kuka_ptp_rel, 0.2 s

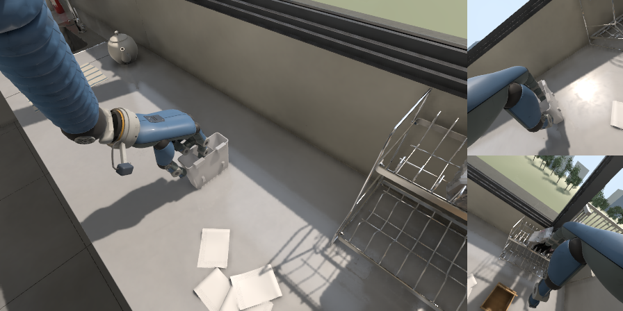R joints 141 16 33 106 89 35 -96, 727 -133 1346, 0 0 -100, 100 0 0, 154, tips 26 -17 196, 37 167 199, 7 168 200, -22 168 194. L joints 97 -1 -28 92 -29 48 39, 726 468 947, 14 0 -99, -99 0 -14, 25, tips 26 -40 198, 28 -112 200, 11 -70 120, -18 -64 106. Torso joints 549. Camera 503 -9 1523, 42 52 -74, 73 -68 -7

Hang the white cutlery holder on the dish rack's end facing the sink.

L: GRIP(10.1)
L: SET_thumb({thumb_x 0.9, thumb_y -5.1, thumb_z -0.8})
L: SET_index({index_x 0.8, index_y 4.1, index_z -0.7})
L: SET_middle({middle_x 0.1, middle_y 1.1, middle_z -5.2})
L: SET_ring({ring_x 0.0, ring_y 0.8, ring_z -4.2})
